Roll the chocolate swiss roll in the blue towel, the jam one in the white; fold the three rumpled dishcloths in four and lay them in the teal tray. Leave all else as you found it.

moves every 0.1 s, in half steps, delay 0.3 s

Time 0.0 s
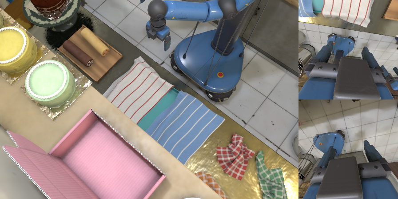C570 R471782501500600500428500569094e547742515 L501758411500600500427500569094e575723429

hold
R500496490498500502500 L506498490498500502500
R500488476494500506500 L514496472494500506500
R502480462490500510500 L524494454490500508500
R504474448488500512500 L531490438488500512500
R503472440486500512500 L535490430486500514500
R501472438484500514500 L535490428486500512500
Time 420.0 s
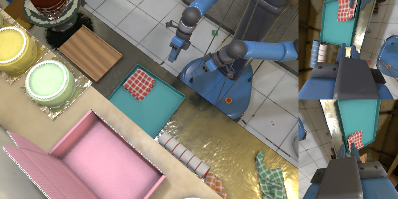C570 R517771394466584457449445433019e576745485 L542771374434574489551555567019e656747391

B500506500
B500507500
B500508500
B500508500
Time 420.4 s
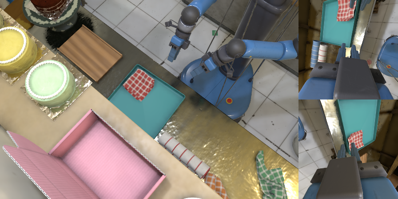C570 R516772395467584457449445434019e577745485 L541771375434575489551555566019e657747390

B500508500
B500508500
B500509500
B500510500
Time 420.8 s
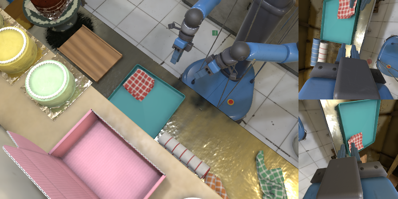C570 R519771392466584457449445433019e580745482 L544770372434575489551555566019e659747388

B500511500
B500511501
B500510500
B500510500
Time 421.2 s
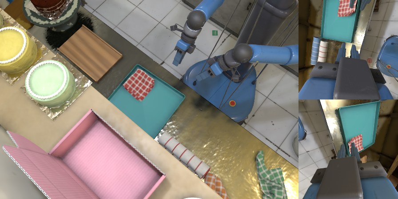C570 R522772389466584457449445433019e582745480 L547771369434575489551555566019e662747385

B500510500
B500510500
B500510500
B500510500
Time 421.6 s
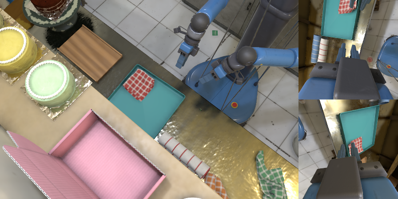C570 R526772386466584457449445433019e586745476 L551770366434575489551555566019e665747382

B500509500
B500508500
B500508500
B500507500
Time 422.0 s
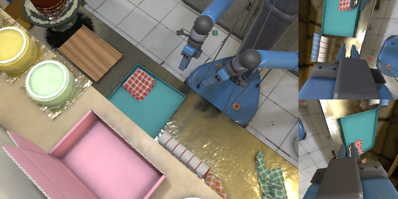C570 R529771383466584457449445433019e589745473 L554770363434575489551555566019e669747379

B500506500
B500506500
B500505500
B500504500
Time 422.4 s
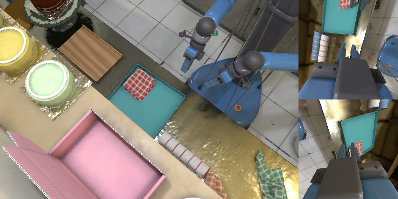C570 R531772381466584457449445433019e592745471 L556770361434575489551555566019e671747377

hold
B500501500
hold
hold
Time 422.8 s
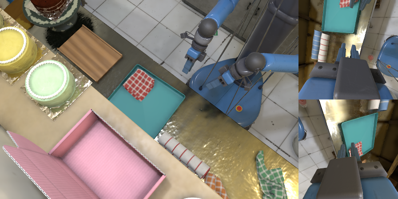C570 R533771379466584457449445433019e593745469 L558770359434575489551555566019e673747375

B500501500
B500502500
B500503500
B500504500
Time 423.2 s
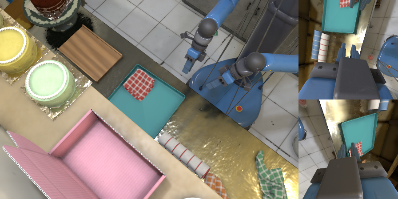C570 R533772379466584457449445433019e593745469 L558770359434575489551555566019e673747375

B500504500
B500504500
B500504500
B500505500
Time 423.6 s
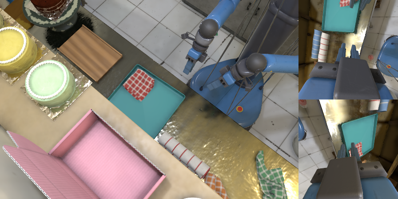C570 R534771378466584457449445433019e594745468 L559770358434575489551555566019e674747374

B500505500
B500505500
B500505500
B500505500
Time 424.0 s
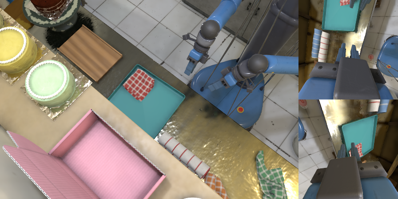C570 R535772377466584457449445433019e596745467 L560770357434575489551555566019e675747373

B500505500
B500505500
B500504500
B500503500
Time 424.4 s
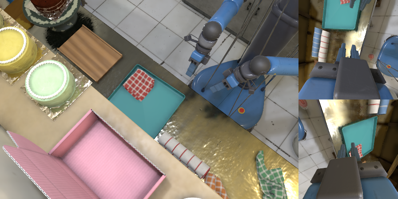C570 R537771375466584457449445433019e597745466 L562770355434575489551555566019e677747371

B500503500
hold
B500502500
hold
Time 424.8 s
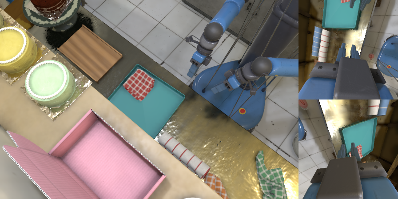C570 R538771374466584457449445433019e598745464 L563770354434575489551555566019e678747370

hold
hold
hold
L510498488502492498500
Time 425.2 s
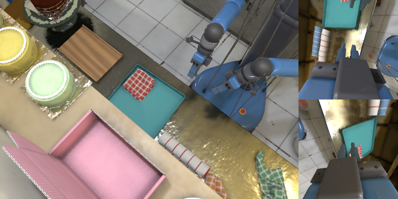C570 R539771374466584457449445433019e599745464 L564770353434575489551555566019e679747369

L520494472504484494503
L530492460508478492500
L538492450510472492505
L539492446510470490500
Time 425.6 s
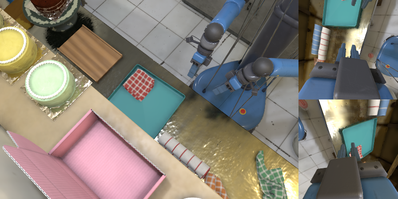C570 R538772374466584457449445433019e599745464 L565770352436575487549553569019e679747370

L539492444510470490507
L539494446510468490500
L539494446508468488500
L539494446508470488500
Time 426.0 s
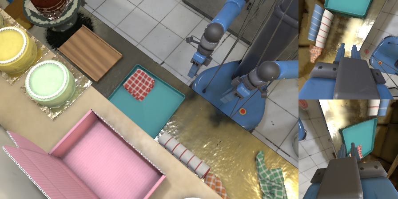C570 R539771374466584457449445433019e599745464 L573768341444581480536545582027e679747371

L539496446510470490504
L537496446510468490500
L537496446510468490500
L540498448510470488500
